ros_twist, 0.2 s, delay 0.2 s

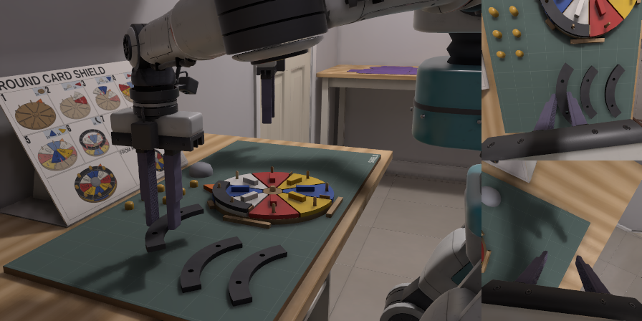R 539 -291 104, -1 0 -100, 27 -96 0, 71. L 463 330 67, 0 0 -100, -100 -10 0, 26. Base. Camera 66 874 359, 42 -86 -29, -90 -43 -2

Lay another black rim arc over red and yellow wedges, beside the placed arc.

right_twist: {linear: {x: 0.000, y: 0.000, z: 0.000}, angular: {x: 0.00, y: 0.00, z: 0.00}}
right_gripper: {position: 0.071}
left_twist: {linear: {x: -0.100, y: -0.122, z: 0.027}, angular: {x: 0.00, y: 0.02, z: 1.48}}
left_gripper: {position: 0.023}
cmd_vel: {linear: {x: 0.000, y: 0.000}, angular: {z: 0.00}}
